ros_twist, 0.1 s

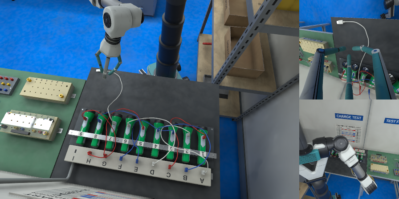R 171 -443 912, -1 -36 -93, 86 48 -19, 25, tips 0 -19 200, 16 10 200, -16 10 199. Base. Camera 668 -429 1594, -39 17 -91, 40 92 0

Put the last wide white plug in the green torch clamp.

twist: {linear: {x: -0.158, y: 0.021, z: -0.047}, angular: {x: -0.27, y: 0.55, z: 0.34}}
gripper: {position: 0.025}
thumb: {thumb_x: 0.000, thumb_y: 0.000, thumb_z: 0.000}
index: {index_x: 0.000, index_y: 0.000, index_z: 0.000}
middle: {middle_x: 0.000, middle_y: 0.000, middle_z: 0.000}
cmd_vel: {linear: {x: 0.000, y: 0.000}, angular: {z: 0.00}}
